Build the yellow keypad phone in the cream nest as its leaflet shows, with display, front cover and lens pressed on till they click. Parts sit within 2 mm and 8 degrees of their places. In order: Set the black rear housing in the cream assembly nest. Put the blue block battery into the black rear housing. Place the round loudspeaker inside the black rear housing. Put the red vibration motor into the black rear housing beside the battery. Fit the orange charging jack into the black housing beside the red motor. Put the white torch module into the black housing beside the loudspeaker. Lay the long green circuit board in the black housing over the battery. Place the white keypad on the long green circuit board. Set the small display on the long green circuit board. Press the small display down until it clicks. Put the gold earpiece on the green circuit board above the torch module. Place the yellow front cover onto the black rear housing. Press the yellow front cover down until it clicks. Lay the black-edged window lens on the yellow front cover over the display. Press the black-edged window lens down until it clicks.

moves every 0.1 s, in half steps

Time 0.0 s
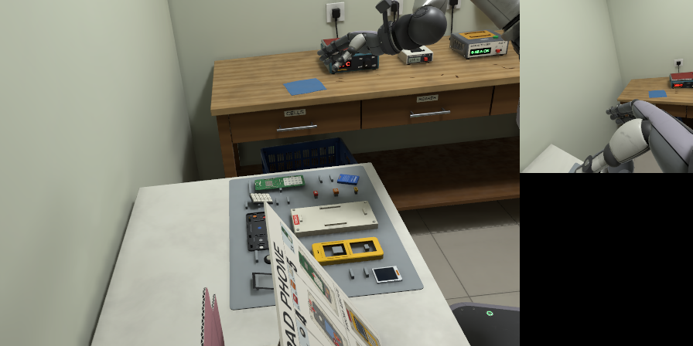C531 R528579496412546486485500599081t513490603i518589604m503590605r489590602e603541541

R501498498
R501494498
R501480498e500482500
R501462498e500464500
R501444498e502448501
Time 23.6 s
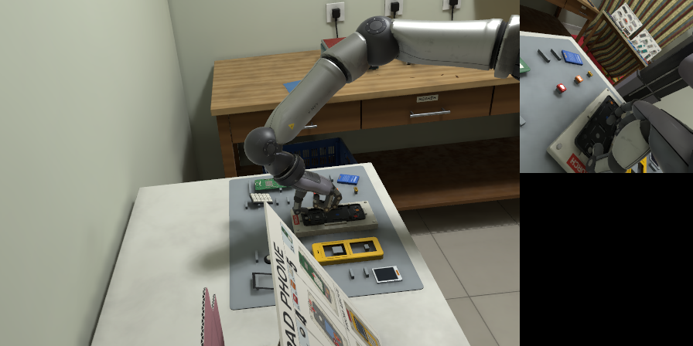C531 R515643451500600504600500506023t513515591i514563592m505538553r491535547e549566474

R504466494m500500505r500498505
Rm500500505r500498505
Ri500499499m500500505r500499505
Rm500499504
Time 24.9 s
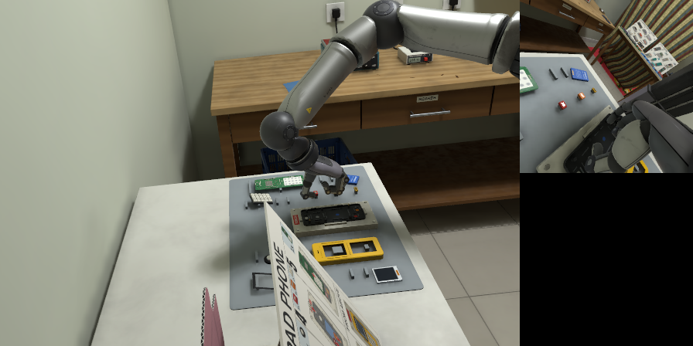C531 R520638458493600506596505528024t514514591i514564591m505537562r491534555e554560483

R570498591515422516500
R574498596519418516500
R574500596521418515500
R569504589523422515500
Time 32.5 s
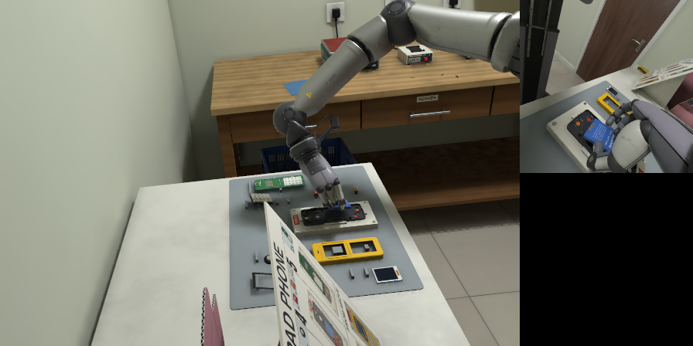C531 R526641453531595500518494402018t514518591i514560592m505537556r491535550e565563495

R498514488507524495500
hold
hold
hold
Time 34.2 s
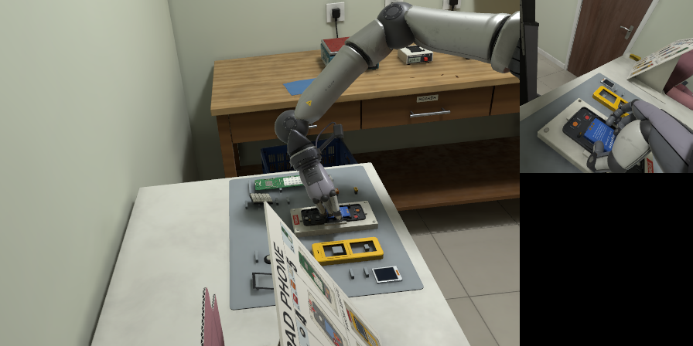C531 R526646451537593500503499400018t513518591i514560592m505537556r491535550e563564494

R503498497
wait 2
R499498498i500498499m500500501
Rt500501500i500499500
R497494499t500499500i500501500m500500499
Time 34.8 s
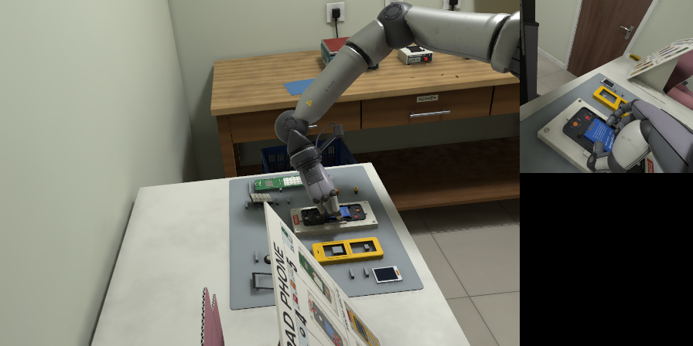C531 R526646451537593500503499400018t513518591i514559592m505537557r491535550e563564494

R497484499t500498500i500502500m500500499
R489468500t500497500i500503500
R483458500t500499500m500500502r500500502
R485464499m500500504r500499503
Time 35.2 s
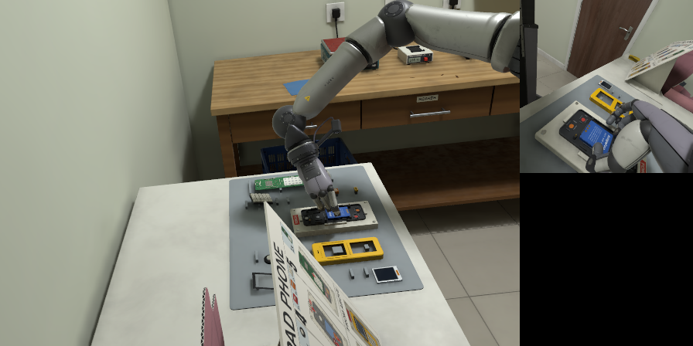C531 R524642451537593500503499400022t513515591i514562592m505537556r491534551e563563494

R490478497m500500505r500499504
Rm500500504
Rr500500502
hold
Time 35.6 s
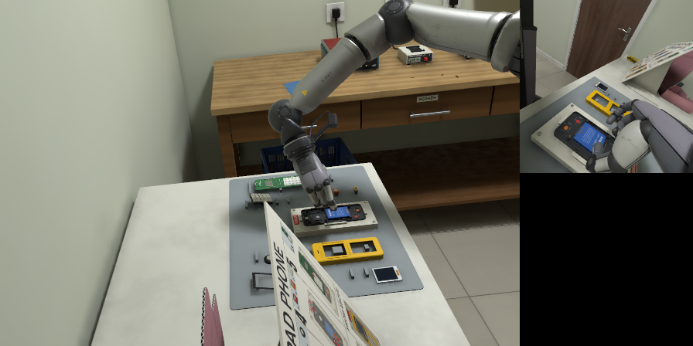C531 R523639451537593500503499400021t513516591i514562592m505537562r491534555e563562494

R502498499m500500501
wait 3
R502498499
hold
hold
R500494494497490503500t501506500i500495500
R494492490491476505500
R486492482484454513500i501495500
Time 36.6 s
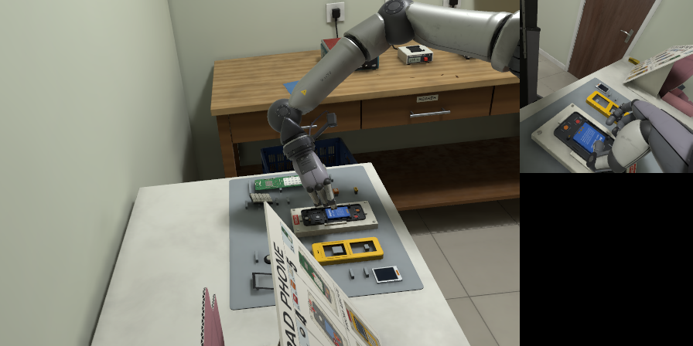C531 R523639451536593500505498400018t514518591i514560592m505537562r491534555e563562493

R479494474479434517500i500495500e460522458
R475496469476420522500i500496500e457526450
R476498466476414522500t500501500
R477498468479412523500t500502500
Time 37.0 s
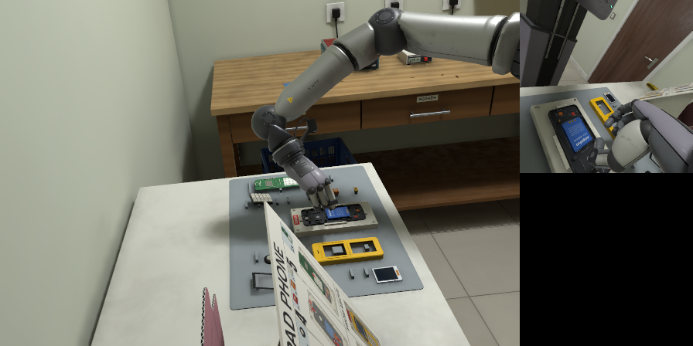C531 R518638447525597501547489412011t514522591i514555592m505537562r491534555e556566486

R476498466481410522500t500500499i500498499
R474498467485410523500t500503498i501496498m500500498r500500498
R474498467488410524500t500500499i500499499m500500501r500500501
R475498469492408524500t500503499i500498499m500500499r500500499
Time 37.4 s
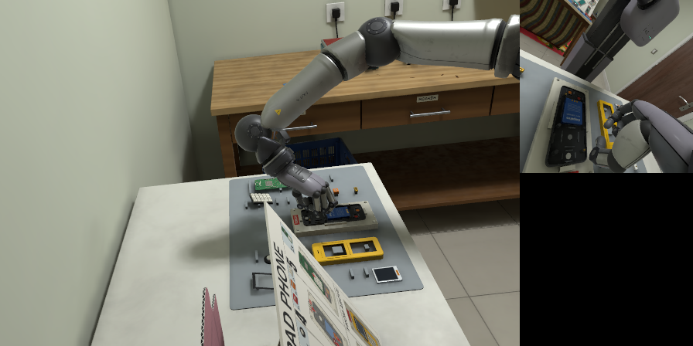C531 R513638442512599501584490447007t514524590i515552591m505536561r491534554e549567475

R477498468494408524500t500500501i499502501m500500501r500500501
R477496468498408522500
R474496467502408523500i500502501e484474442
R474498467505408524500
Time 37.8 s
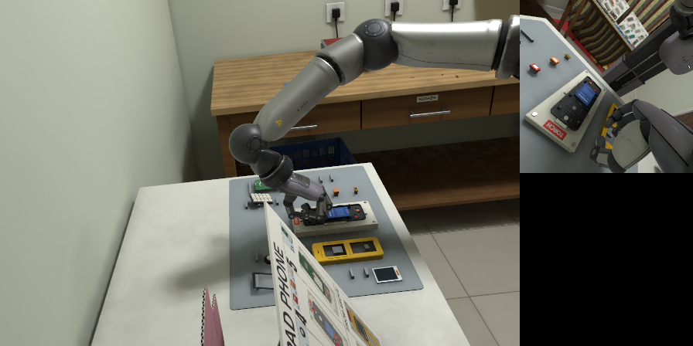C531 R509638437498600501600502497008t514525591i515554592m505536562r491534555e545564465

R475498469508408525500
R475498469511408524500
R475500469515410522500
R475502469518410523500
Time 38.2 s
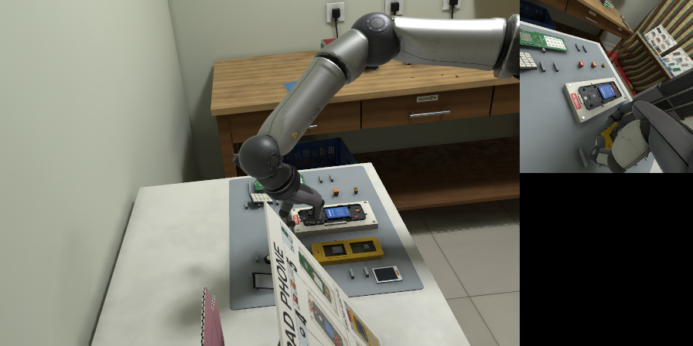C531 R504638432484599502587513547008t514524591i515554592m505536562r491534555e543560458

R475502469520410524500
R474506471524410523500
R474508471526412522500
R473514474530414523500
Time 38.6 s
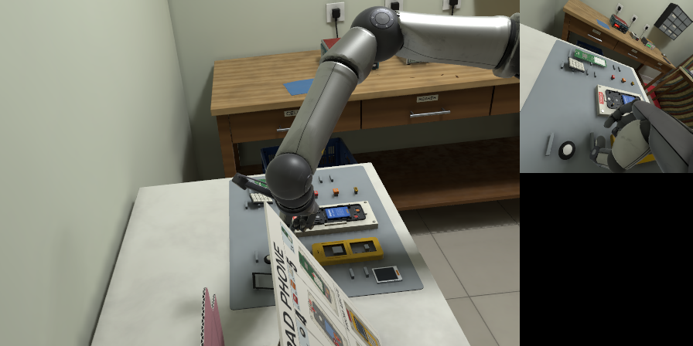C531 R498640428471596503551513585008t514524591i515554592m505536562r491534555e543556451

R474516478530418523500
R476518483526432518500
R482518488520450514500
R489514494512472508500
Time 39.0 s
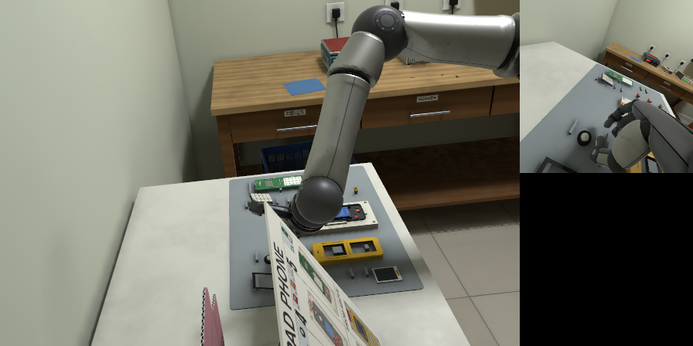C531 R494642425460591503513502599008t514524591i515554592m505536562r491534555e542555446

hold
hold
hold
hold
R489516500
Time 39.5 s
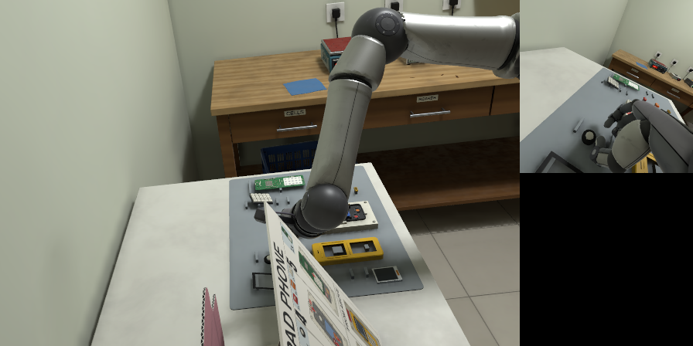C531 R493644425458591503507500600008t514524591i515554592m505536562r491534555e542556445

R478530500
R477538500
R483532500500498500500
R492520501
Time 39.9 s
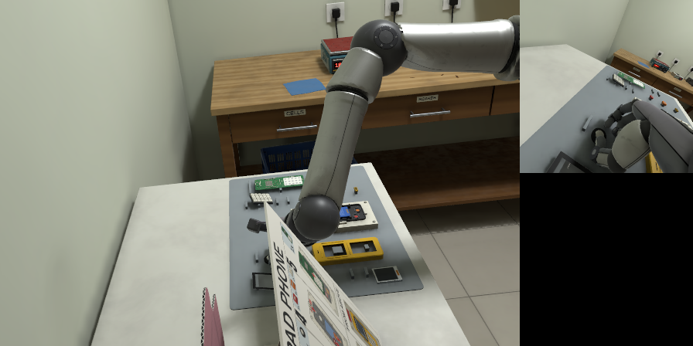C531 R490648425458591503507500600008t514524591i515554592m505536562r491534555e542560443

hold
hold
hold
Rt500504500i500496500
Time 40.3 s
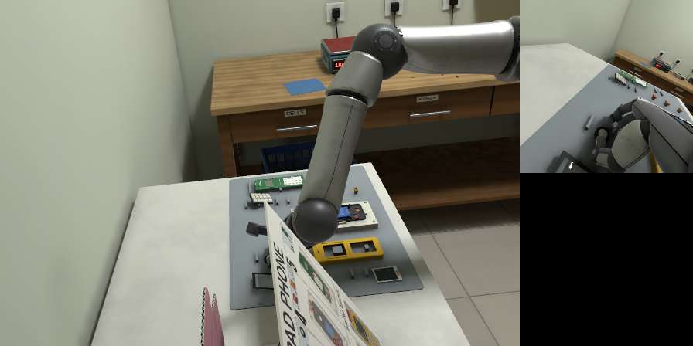C531 R489650425458591502506500600008t515525591i515554592m505536562r491534555e542561443

Rt500505500i500495500
Ri500495500
R502500499i501495500
Rt500497500i500499500
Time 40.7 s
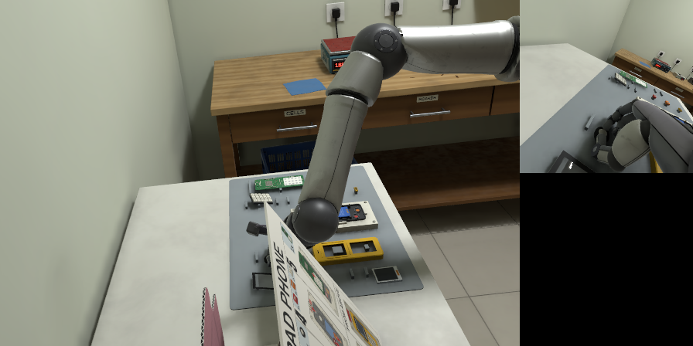C531 R489650425458591502506500600003t515528591i515550592m505536562r491534555e542561443

Rt500500498i501497498m500500499r500500499
Rt500503497i501496497m500500497r500500497
R501494497t500503498
R501486497t500504499i500495498m500500497
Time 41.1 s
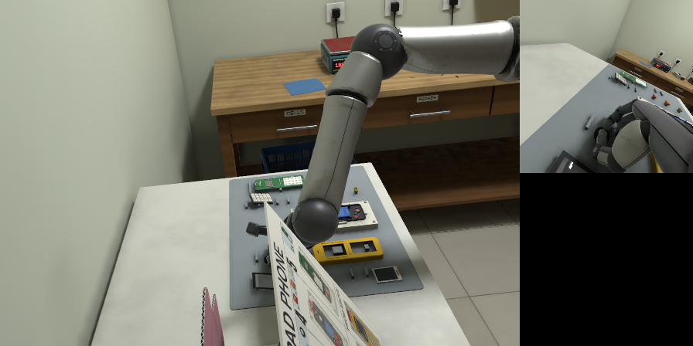C531 R489650425458591502506500600004t515527590i516549591m505536559r491534553e542561443

R502476499t500503500i500496499m500500497r500500498
R502472499t500502500i500498500r500500498
R502478499i500498499r500501498
hold
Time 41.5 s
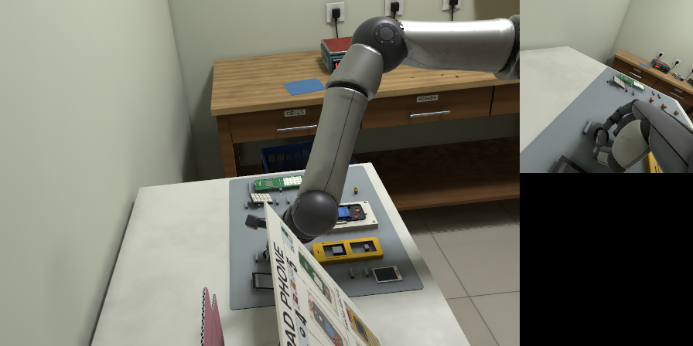C531 R489646425458591502506500600004t515527591i515549592m505536557r491534550e542559444

Rt500503499i500497499r500501500
hold
hold
R504486500
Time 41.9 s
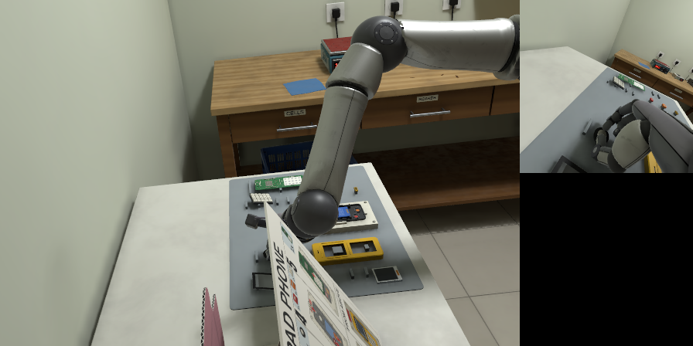C531 R489646425458591502506500600003t514527591i515549592m505536557r491535551e542558444

R508476503
R517466515
R528464528
R546470547
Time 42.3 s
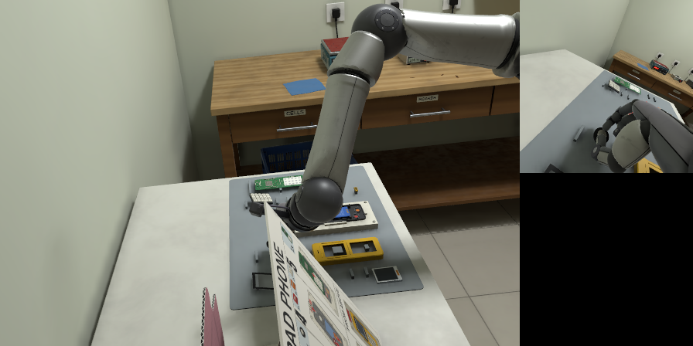C531 R492641428458591502506500600003t514527591i515549592m505536557r491535551e543554447

R561478562
R575488576
R582494584
R581500582499500498500t501504498i501496498
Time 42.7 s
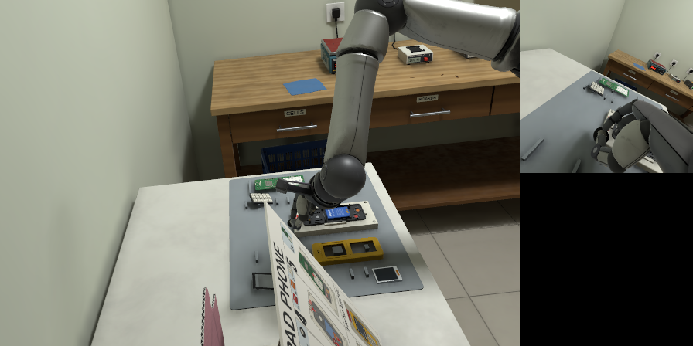C531 R503639440458591502506500600003t514527591i515549592m505536557r491535551e546548458

R574504574t501505498m500501499r500500499
R562510560497500499500i501495497m500501498r500501498
R548514546t501506498
R532518528m500500498r500501498
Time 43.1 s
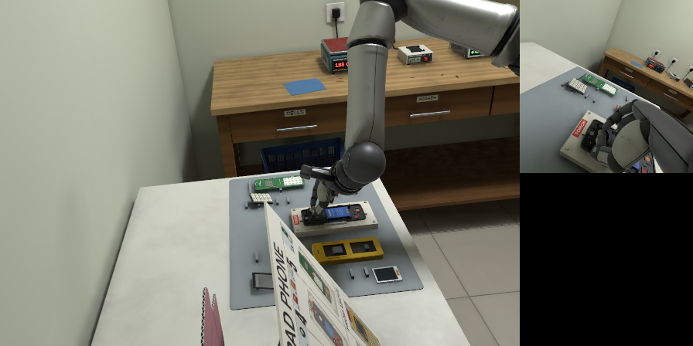C531 R512641449458591501506502600004t515527591i515548592m505537555r491536549e550545468

R519518516t501504498i501496498
R509514507t500503498i501497498m500500501r500499500
Rr500499502
R503502501m500500502
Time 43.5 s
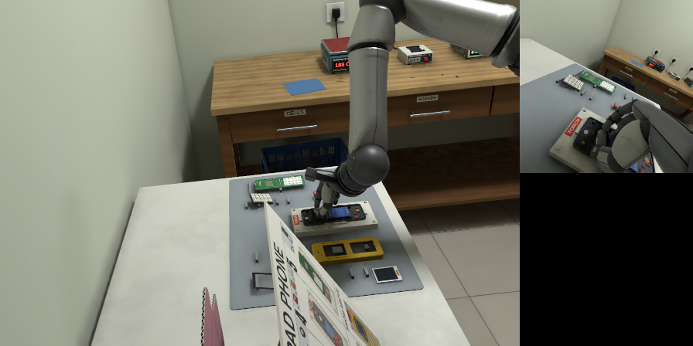C531 R515643451458591501506502600004t515527591i516548592m505537555r491535549e550546469

hold
hold
R503504497
R503508497
R503510497
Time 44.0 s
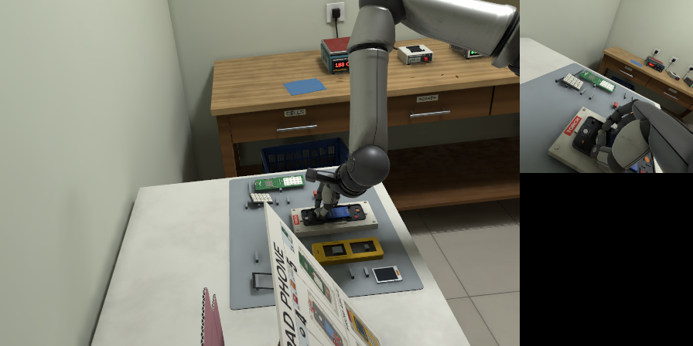C531 R515644451458591501506502600004t515527590i516548592m505537556r491535550e550547469

R503510497
R502506499
R501504502
hold
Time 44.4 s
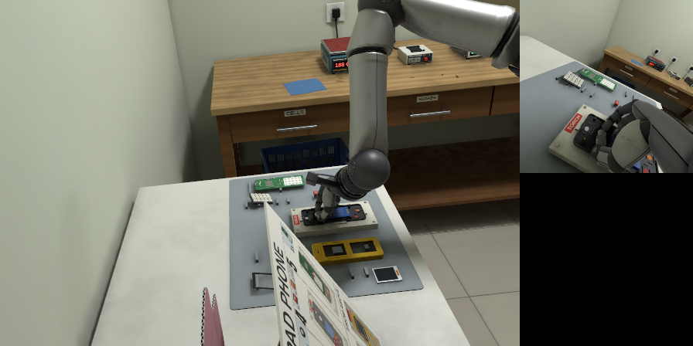C531 R515646451458591501506502600004t515527590i516548592m505537556r491535550e549548468

R499500503
R498500501
R496500500
hold
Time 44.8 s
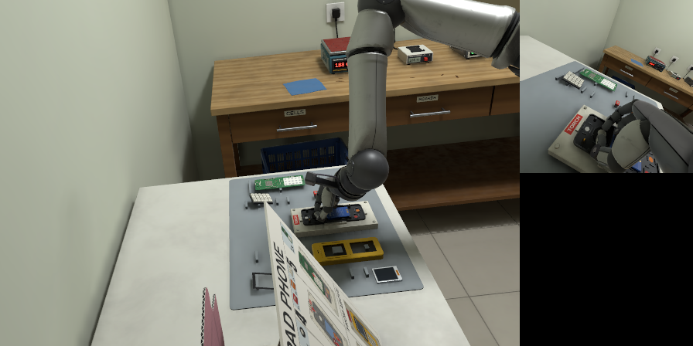C531 R515646452458591501506502600004t515527590i516548592m505537556r491535550e549548468

hold
R499498498
hold
hold
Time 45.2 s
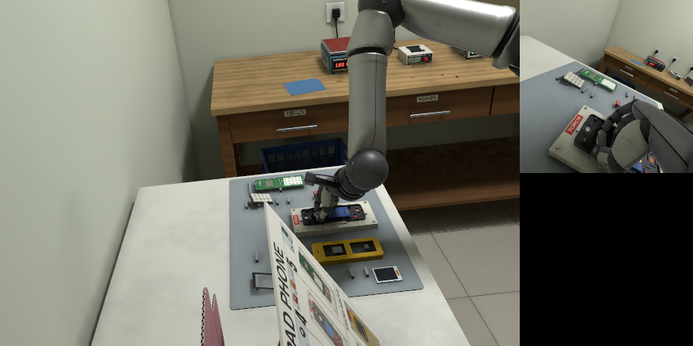C531 R514646452458591501506502600004t514526590i516548592m505537556r491535550e549548468

R501498497t500502499i500499499
R503498497t500499500i500499500
R505492496t500498500i500502500
R507484495
